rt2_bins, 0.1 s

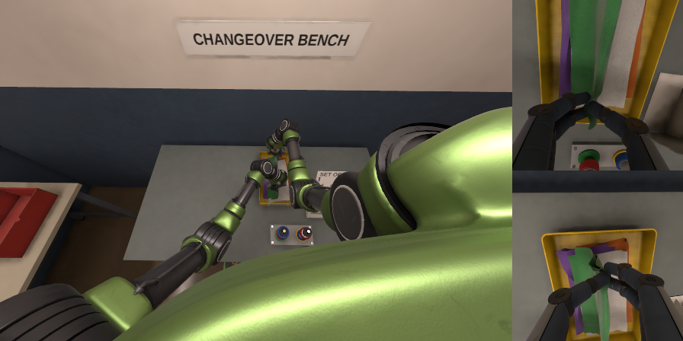R 566 -335 99, -4 -10 -99, -34 -93 10, 0, tips 0 8 139, 12 17 146, -12 18 144. L 374 -265 99, -4 -10 -99, -34 -93 11, 0, tips 0 -6 140, 12 -18 144, -12 -18 145. Base. Head -22 62. Camera 94 -26 951, 43 -17 -88, -37 -93 0

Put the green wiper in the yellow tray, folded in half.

0 126 124 124 126 129 128 255 128 128 128 128 128 128 128 128 128 126 124 124 127 129 128 255 128 128 128 128 128 128 128 128 128 128 128 128 128 128
